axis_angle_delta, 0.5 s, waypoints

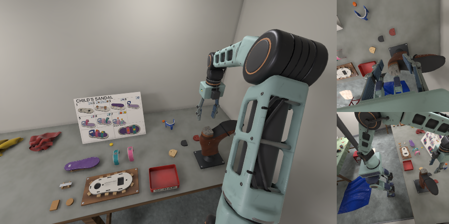R 545 -203 298, 1 0 -100, 0 -100 0, 68. Base. Camera 4 117 782, 77 -17 -61, -22 -98 0

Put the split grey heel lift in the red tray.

position: -5.9 1.2 -0.1; rotation: -0.15 0.99 0.05 0.5
base: 0.0 0.0 0.0
